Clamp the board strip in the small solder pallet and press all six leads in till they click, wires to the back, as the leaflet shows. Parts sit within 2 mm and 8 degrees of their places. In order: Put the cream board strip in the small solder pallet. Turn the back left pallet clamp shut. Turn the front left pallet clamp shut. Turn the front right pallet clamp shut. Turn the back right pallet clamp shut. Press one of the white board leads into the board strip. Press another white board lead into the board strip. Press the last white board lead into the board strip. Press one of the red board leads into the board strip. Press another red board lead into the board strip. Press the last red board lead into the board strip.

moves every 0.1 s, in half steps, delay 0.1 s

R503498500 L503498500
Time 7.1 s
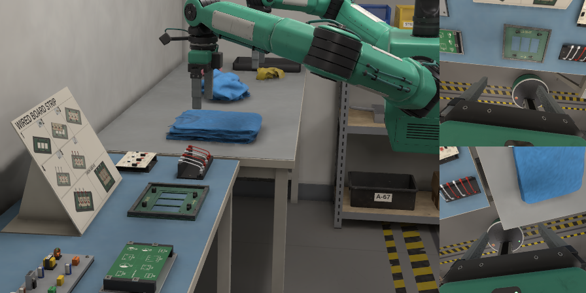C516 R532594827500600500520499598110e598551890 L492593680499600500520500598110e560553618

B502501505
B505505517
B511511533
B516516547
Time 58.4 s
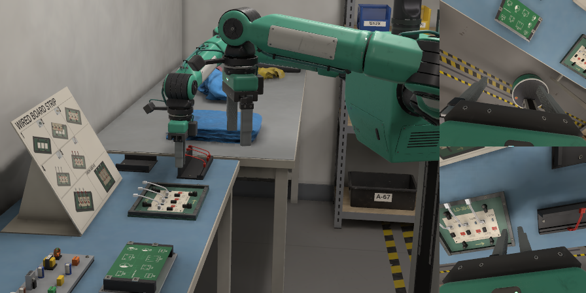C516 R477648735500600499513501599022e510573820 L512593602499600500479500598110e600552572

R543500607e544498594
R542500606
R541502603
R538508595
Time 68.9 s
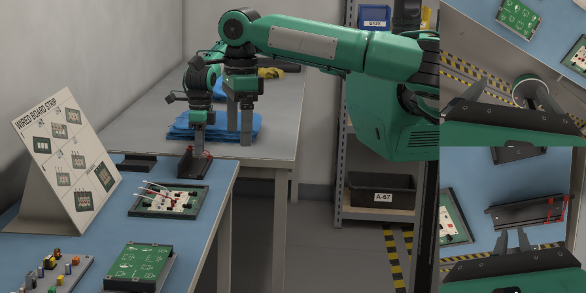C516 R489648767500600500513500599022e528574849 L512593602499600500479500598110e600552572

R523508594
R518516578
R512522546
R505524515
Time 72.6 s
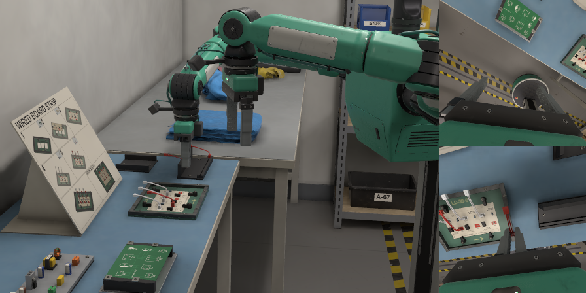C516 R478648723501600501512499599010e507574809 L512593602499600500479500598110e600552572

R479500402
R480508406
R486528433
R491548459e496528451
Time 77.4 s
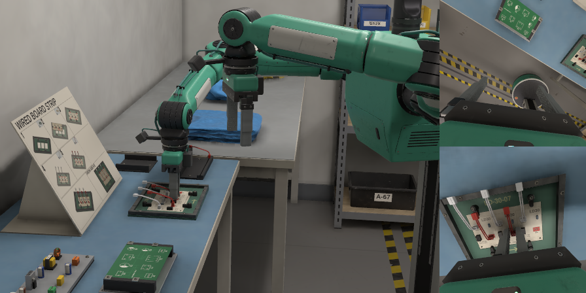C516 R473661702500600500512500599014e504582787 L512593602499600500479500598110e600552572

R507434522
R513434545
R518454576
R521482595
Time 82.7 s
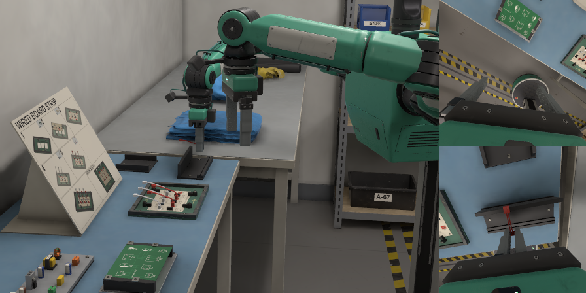C516 R486647761501600500513499599010e523573843 L512593602499600500479500598110e599552572

R478500396
R477500395
R477500395e453500403
R477500395e459502400
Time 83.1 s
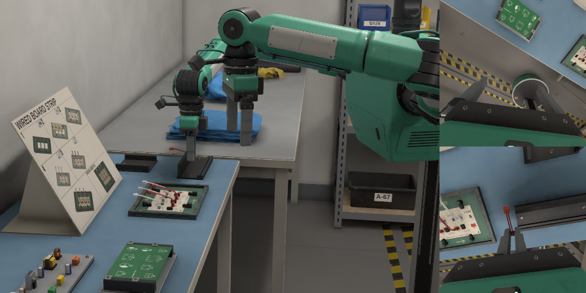C516 R481648738501600501513499599010e512573823 L512593602499600500479500598110e600552572

R477500395e464504397
R479506402499498501500e472512404
R482526422e479520419
R489546452
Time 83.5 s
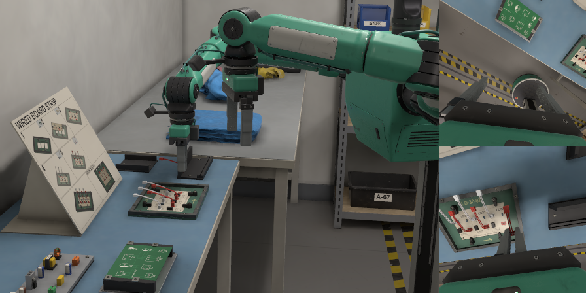C516 R476650718501600500512499599010e506575803 L512593602499600500479500598110e600552572

R496546480
R498532496
R500516503
hold
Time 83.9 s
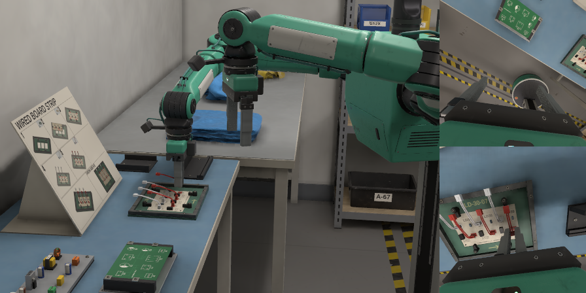C516 R475658715500600500512500599010e505579799 L512593602499600500479500598110e600552572

hold
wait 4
R502498504
hold
hold
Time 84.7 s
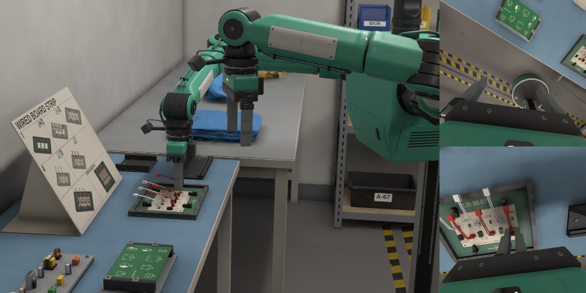C516 R475658715500600500512500599010e505579800 L512593602499600500479500598110e600552572

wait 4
R501506501
R501514501
R503514503
R503506503
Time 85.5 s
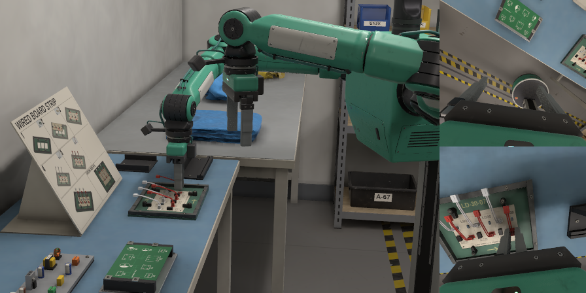C516 R475660715500600500512500599010e505581800 L512593602499600500479500598110e600552572

R502502504
R500500506
R500500503
R499500499
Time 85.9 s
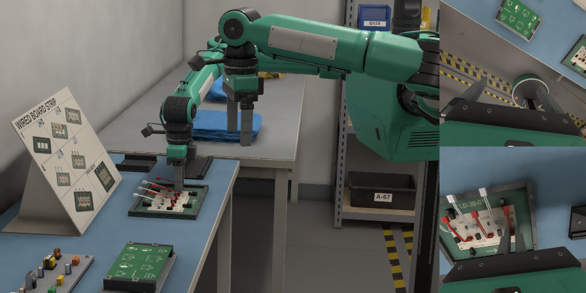C516 R475661715500600500512500599010e505581800 L513593602499600500479500598110e600552572

R499500501
R500500506
hold
hold
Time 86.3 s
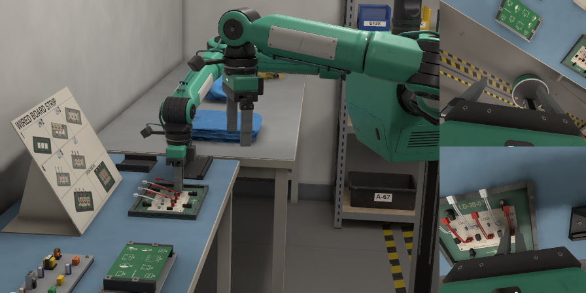C516 R475661715500600500512500599010e505581800 L512593602499600500479500598110e600552572

R500504503
R501510501
R501512501
R501516501
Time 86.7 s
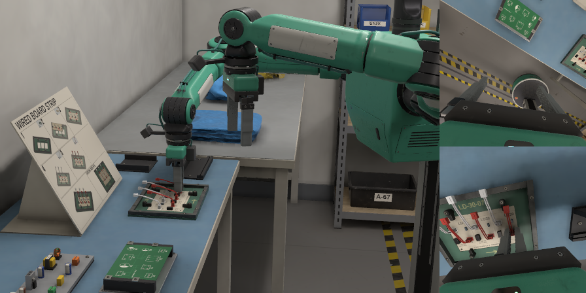C516 R475661715500600500512500599010e505581800 L513592602499600500479500598110e600552572

hold
R501512501
R501504501
R501496501
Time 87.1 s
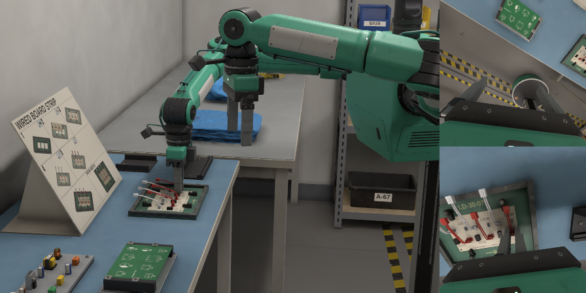C516 R475661715500600500512500599010e505582799 L513593602499600500479500598110e599552572

R503494503
hold
hold
R501494501500498500510
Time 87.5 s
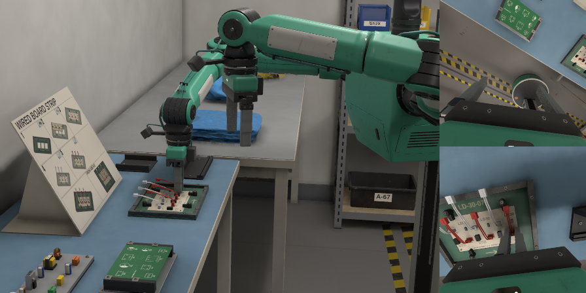C516 R475661715500600500512500599010e505582800 L512593602499600500479500598110e600552572

R501494501500498500504
hold
hold
R500500503
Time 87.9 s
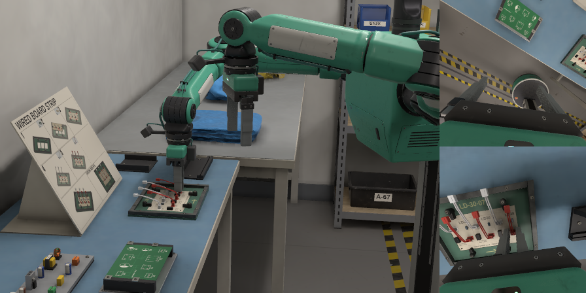C516 R475661715500600500511500599014e505581800 L512593602499600500479500598110e600552572

hold
hold
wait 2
R501480501e500490497
R501460501499500501540e500476497
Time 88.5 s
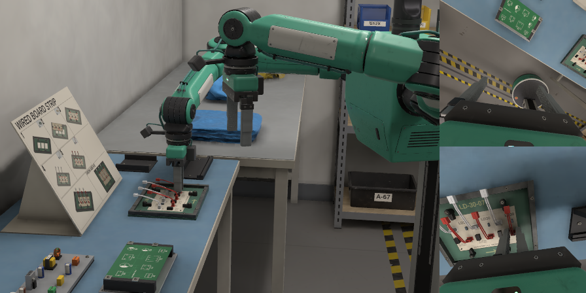C516 R475660715500600500511500599014e505581800 L512593602499600500479500598110e600552572

R501436501499500501540
R504422498500500500540
R504412484500500500540
R506418473500500500540
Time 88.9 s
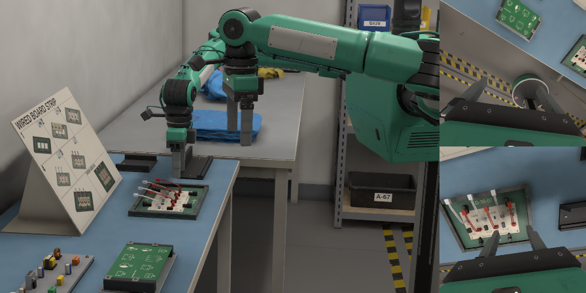C516 R475645714500600500511500599080e505573800 L513593602499600500479500598110e600552572

R505434462500500500530e498468463
R507452460e498474458
R506466467
R503480481
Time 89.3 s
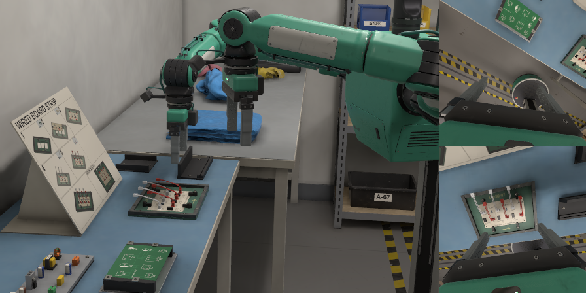C516 R476634706500600500511500599110e505567793 L513593602499600500479500598110e600552572

R503490494
R501496501
hold
hold
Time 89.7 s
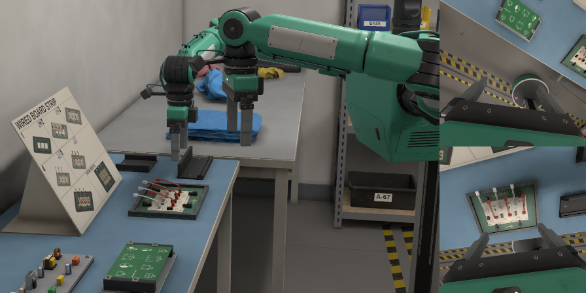C516 R476633705500600500511500599110e505567792 L512593602499600500479500598110e600552572

hold
hold
hold
hold
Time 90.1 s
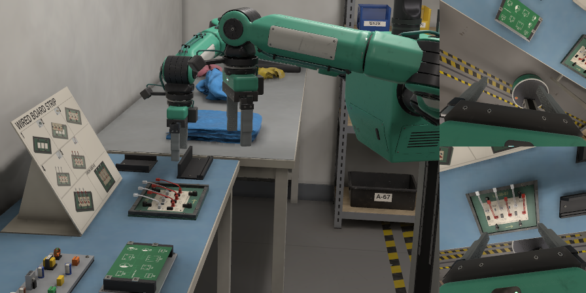C516 R476633705500600500511500599110e505567792 L512593602499600500479500598110e600552572

hold
hold
hold
hold
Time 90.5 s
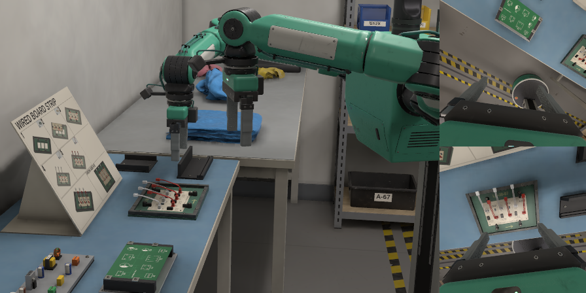C516 R476633705500600500511500599110e505567792 L512593602499600500479500598110e600552572

done
